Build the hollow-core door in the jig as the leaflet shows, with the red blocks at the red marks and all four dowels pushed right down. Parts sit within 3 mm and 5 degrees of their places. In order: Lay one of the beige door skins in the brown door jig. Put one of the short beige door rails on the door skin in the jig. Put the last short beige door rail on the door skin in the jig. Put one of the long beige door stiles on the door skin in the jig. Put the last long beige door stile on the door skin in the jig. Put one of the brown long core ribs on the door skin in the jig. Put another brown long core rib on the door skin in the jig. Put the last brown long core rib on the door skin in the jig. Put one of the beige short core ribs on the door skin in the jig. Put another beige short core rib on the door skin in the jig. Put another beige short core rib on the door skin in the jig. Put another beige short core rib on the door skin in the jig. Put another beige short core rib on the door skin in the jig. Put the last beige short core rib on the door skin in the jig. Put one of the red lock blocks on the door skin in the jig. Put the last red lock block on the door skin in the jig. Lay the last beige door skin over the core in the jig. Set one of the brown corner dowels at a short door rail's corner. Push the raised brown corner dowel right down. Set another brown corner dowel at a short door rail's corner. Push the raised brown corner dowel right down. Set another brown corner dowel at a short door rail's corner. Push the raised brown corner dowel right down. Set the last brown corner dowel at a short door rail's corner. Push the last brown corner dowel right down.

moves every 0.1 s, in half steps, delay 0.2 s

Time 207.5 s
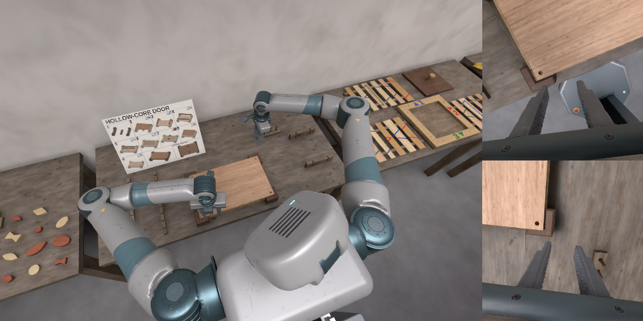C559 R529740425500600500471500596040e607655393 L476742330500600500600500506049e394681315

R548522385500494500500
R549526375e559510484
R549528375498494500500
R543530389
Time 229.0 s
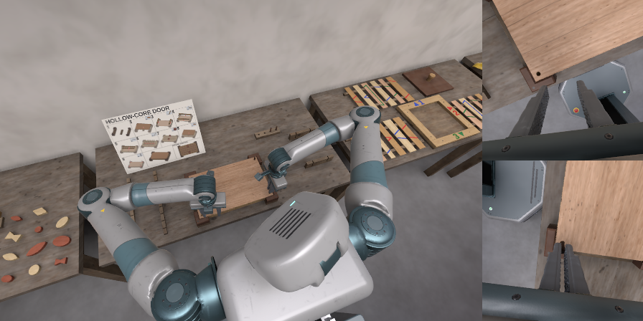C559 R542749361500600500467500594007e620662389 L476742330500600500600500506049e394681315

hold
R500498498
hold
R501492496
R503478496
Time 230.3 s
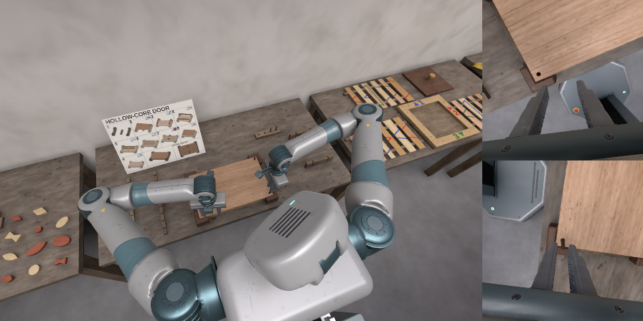C559 R542744361500600500467500594019e620659389 L476742330500600500600500506049e394681315

hold
hold
R500504498
R500514498
R500524498
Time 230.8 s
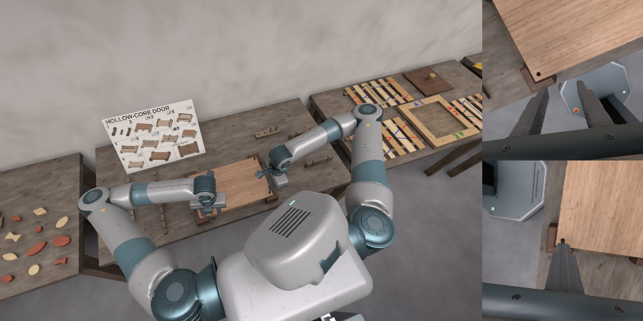C559 R542744361500600500467500594000e620659389 L476742330500600500600500506049e394681315

R502528498
R502530498
R504538499
R504542499500500500500
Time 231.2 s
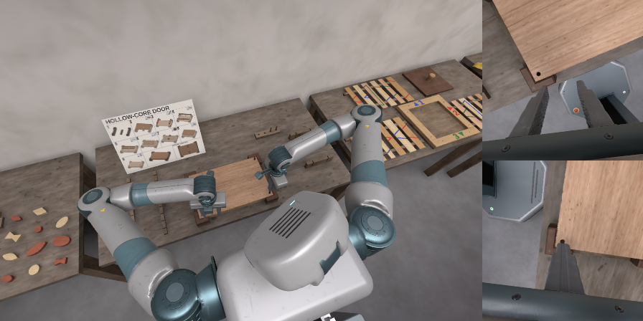C559 R542746361500600500467500594000e620661389 L476742330500600500600500506049e394681315

hold
hold
hold
hold
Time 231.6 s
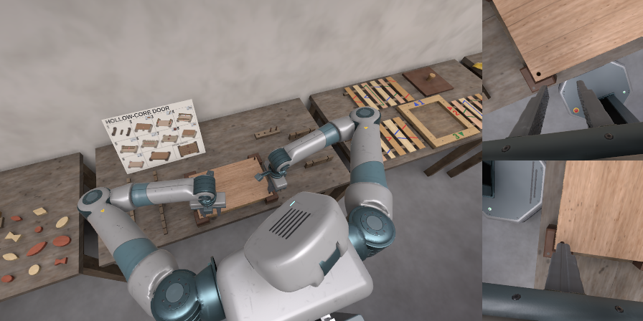C559 R542750361500600500467500594000e620663389 L476743330500600500600500506049e394681315

R504520497
R504526497
R504534497
R504540497
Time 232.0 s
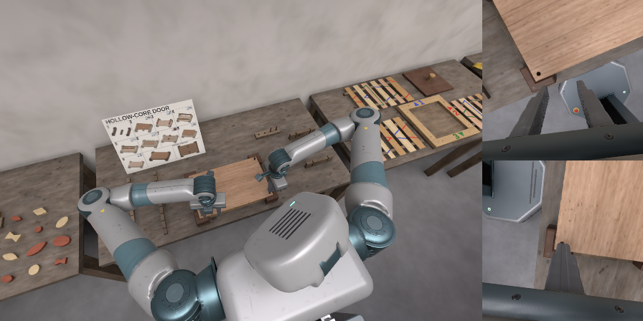C559 R542750361499600500467499594000e620664388 L476742330500600500600500506049e394681315

R504542497
R504534497
R504526497
hold
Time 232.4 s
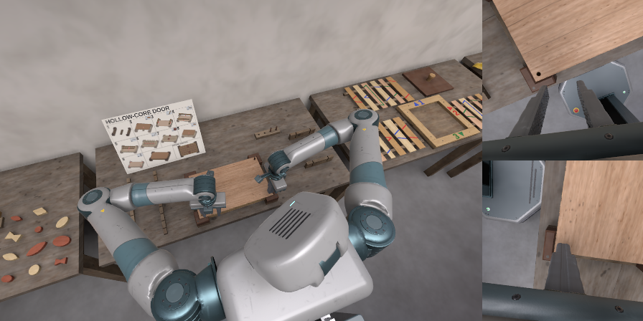C559 R542754361499600500467499594000e620666388 L476743330500600500600500506049e394681315

hold
hold
R504488501e500486502
R504456513498500498528e508462503
R507436553e522442499
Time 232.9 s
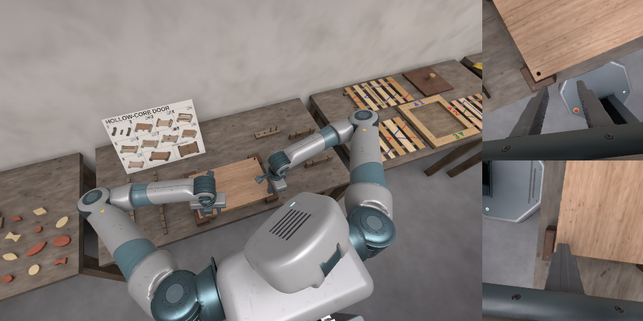C559 R542754361499600501467499594000e620666388 L476742330500600500600500506049e394681315

R509432598500500500500e535436493
R512446637
R515460659
R513470671
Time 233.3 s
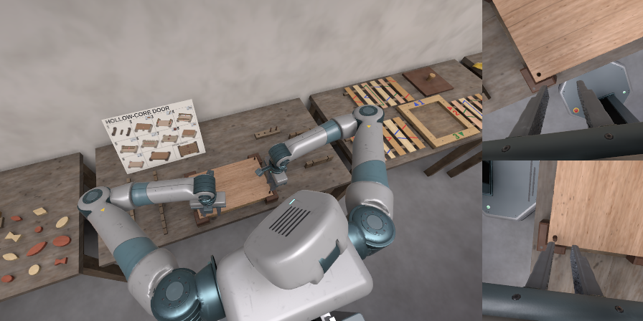C559 R543747368500600500467500594028e623659388 L476742330500600500600500506049e394681315

R515476676
R515480676e494484503
R515482676e477490509
R515484678e462492515
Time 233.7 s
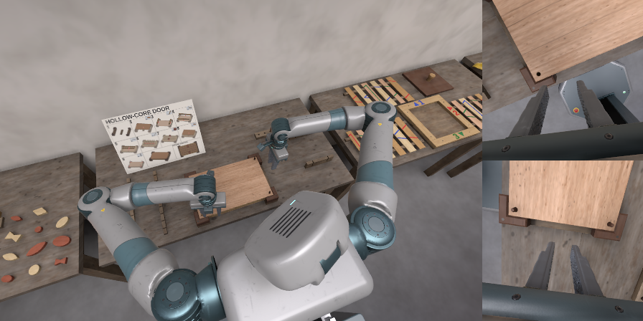C559 R545742394500600499467501594028e628654386 L477742330500600500600500506049e394681315

R515488678e447500519
R515494678e432508523
R513496675e418514525
R514500669e404518527
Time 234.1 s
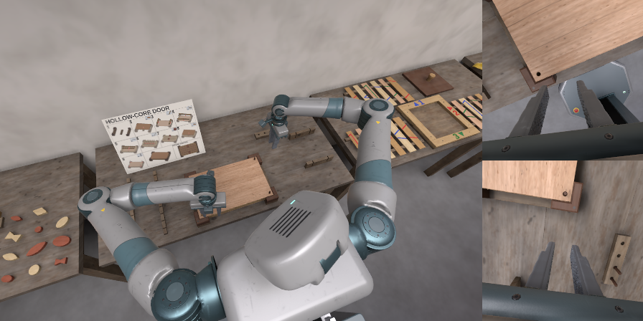C559 R548739422500600499467501594028e624652388 L477742330500600500600500506049e394681315

R511502659
R511510631
R508518594
R505522553
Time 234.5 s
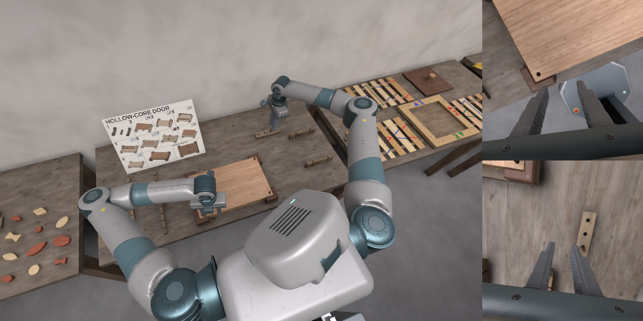C559 R550739449500600498467501594028e611654392 L477743330500600500600500506049e394681315

hold
R499506508
hold
hold
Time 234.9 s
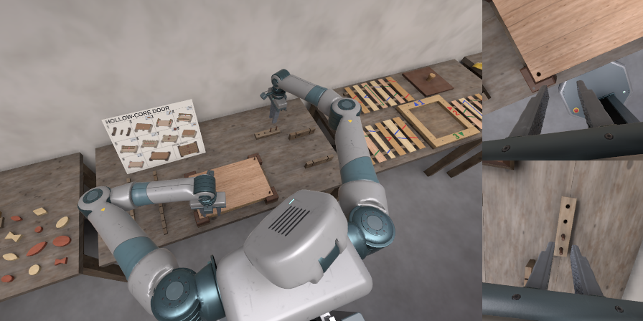C559 R552742462500600499467501594028e601658393 L476742330500600500600500506049e394681315

hold
R501524496
R501548496500502500500
R501570496
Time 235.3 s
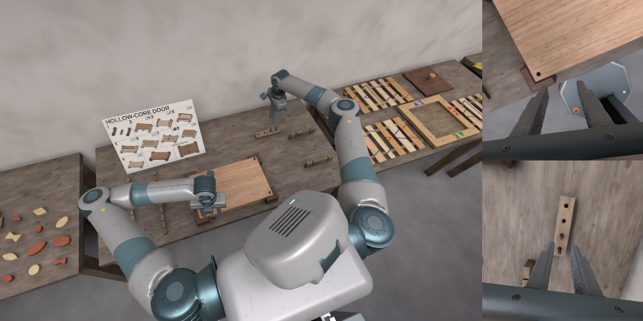C559 R551742462500600500467500594028e600658394 L477742330500600500600500506049e394681315

R500576498
R500572498
R501562496
R501546496
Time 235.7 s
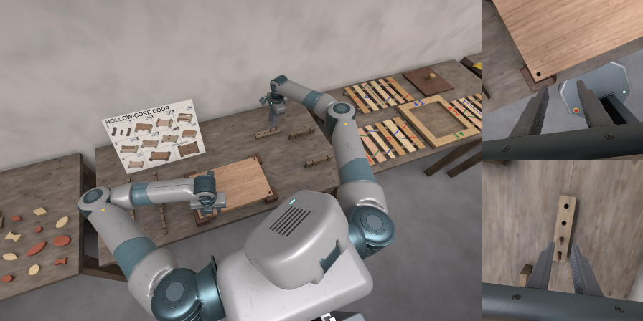C559 R551753462500600500468500595028e598666393 L476742330500600500600500506049e394681315

R501530496e478516499
hold
hold
hold
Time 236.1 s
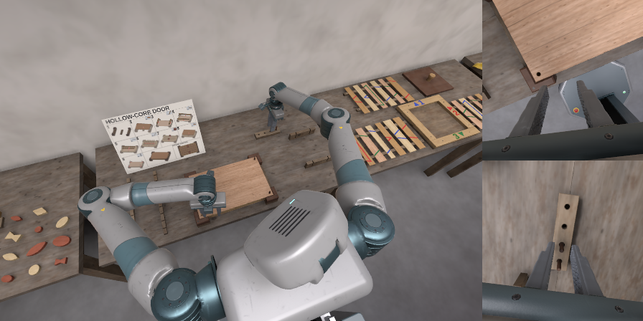C559 R551761462500600500468500595028e596669393 L476742330500600500600500506049e394681315

R501498496500500500472
hold
hold
hold
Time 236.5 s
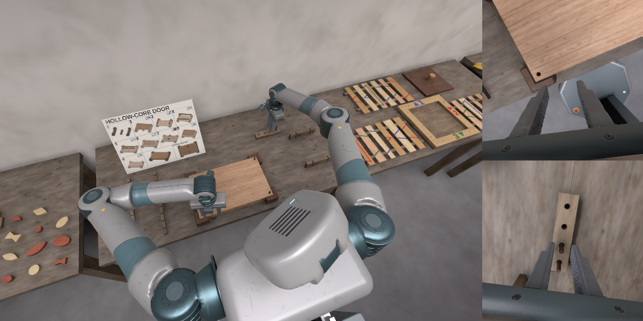C559 R551761462500600500468500595027e596669393 L476742330500600500600500506049e394681315

hold
hold
R500464498
R501430496
R499394496
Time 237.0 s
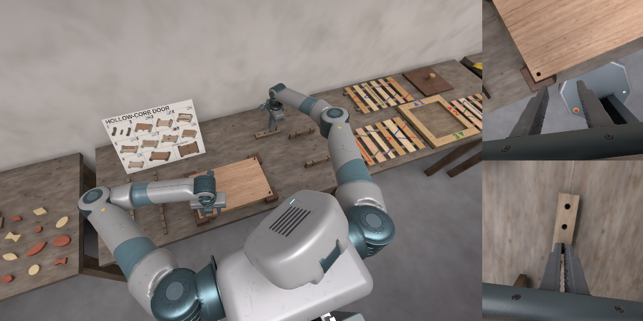C559 R551761462500600500468500595007e596669393 L476742330500600500600500506049e394681315

R491382489
R462396467
R429420440e493452505
R398450416e481464504
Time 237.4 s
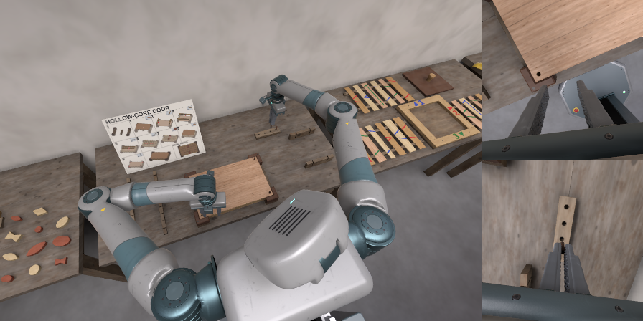C559 R550744461500600500468500595007e601660393 L477742330500600500600500506049e394681315

R382470401e465472505
R373482396
R371486394
R369488394
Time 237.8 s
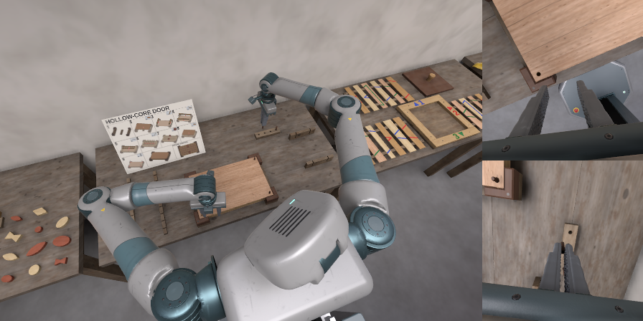C559 R533738448500600500468500595007e598654394 L476742330500600500600500506049e394681315

R369490392e421494504
R369492392500500500500
R371494392
R371498392
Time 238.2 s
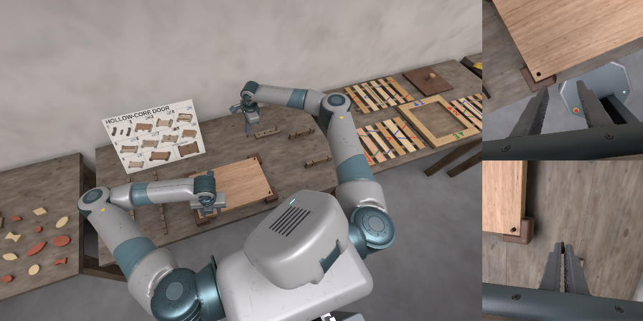C559 R512736431500600500468500595007e587652395 L476742330500600500600500506049e394681315

R371500394e396506490
R369502394e387504485
R369502394e382502480
R369502394
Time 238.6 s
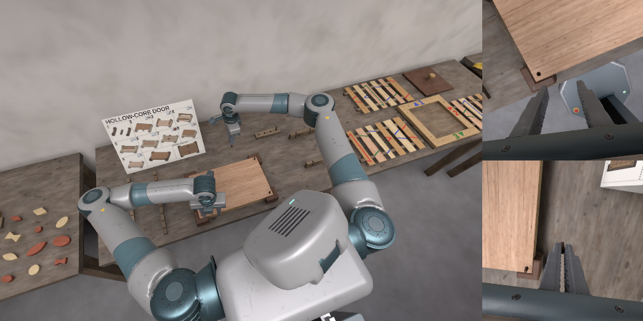C559 R491737415500600500468500595007e572653394 L476743330500600500600500506049e394681315

R371504394
R371504394
R373506394500498502500
R379510397e380516448
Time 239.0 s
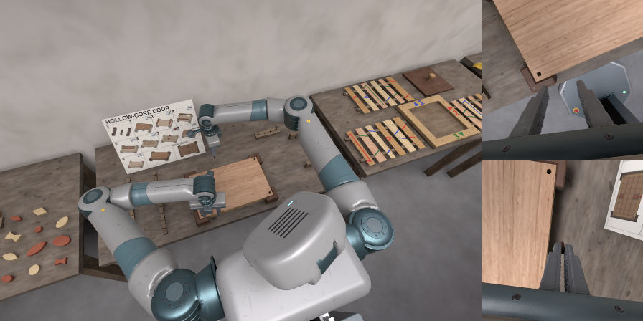C559 R470737399501600500468500595007e553654389 L476742330500600500600500506049e394681315

R387512406e386516444
R413520426e410518452
R442532450
R471540472
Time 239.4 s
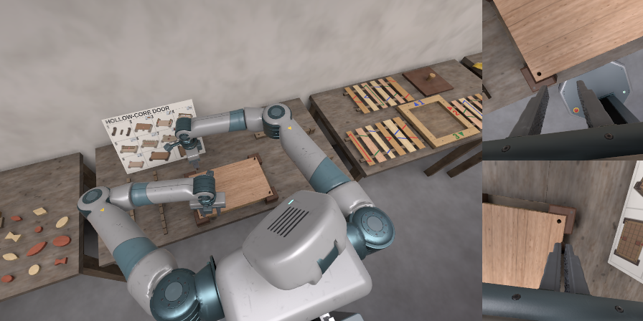C559 R453739386500600500467500594007e538655383 L476742330500600500600500506049e394681315

R487540488
R499528494
hold
R502504498
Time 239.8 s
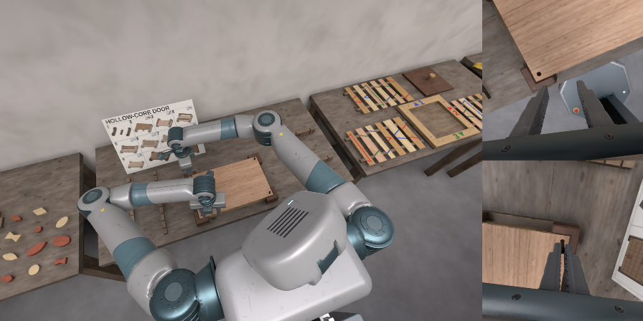C559 R447746381500600500467500594007e530660378 L476743330500600500600500506049e394681315

hold
hold
R502498498
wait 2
R504496499
hold
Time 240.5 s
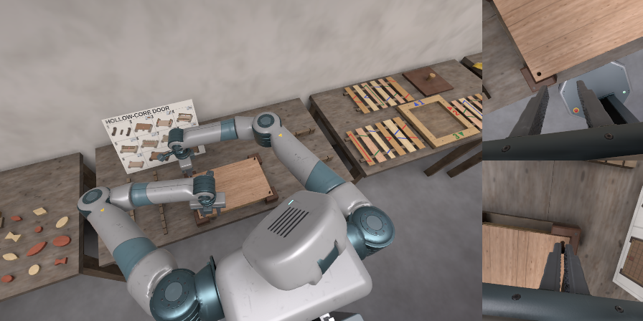C559 R447747381500600500467500594007e530661378 L476743330500600500600500506049e394681315

hold
hold
R504498499
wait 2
R504498499
R506500501
R506506501
R504512501
